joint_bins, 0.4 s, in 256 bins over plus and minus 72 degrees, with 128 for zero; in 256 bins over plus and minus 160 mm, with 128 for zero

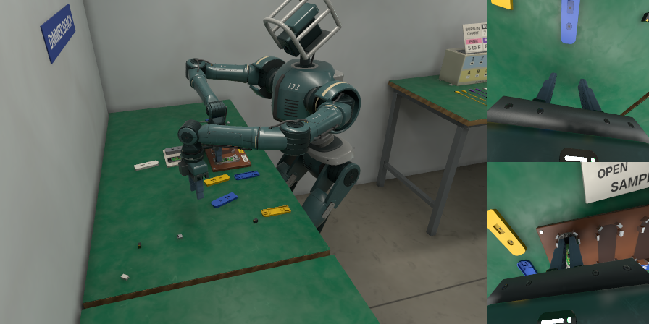R joints 99 30 -107 116 -89 76 98, 374 -83 833, 1 -1 -100, -22 -97 0, 8. L joints 94 28 -92 69 -87 91 -140, 573 173 892, 0 0 -100, 1 100 0, 43. Torso joints 301. Base. Camera 906 1101 1560, -41 -76 -50, -87 49 -2

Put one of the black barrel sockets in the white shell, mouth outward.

128 128 128 128 127 128 129 1 128 128 128 128 128 128 128 100 128 128 128 128
